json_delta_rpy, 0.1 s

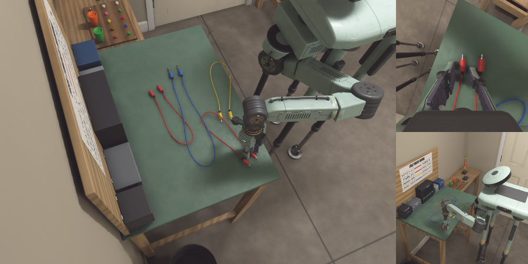R 453 284 22, -9 16 -98, 90 43 -1, 30. Base. Camera 858 616 1105, -21 -39 -90, -93 37 6

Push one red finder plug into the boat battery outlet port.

{"arm": {"rotation": {"roll": -0.1, "pitch": 0.1, "yaw": 0.0}, "grip": 0.00}}
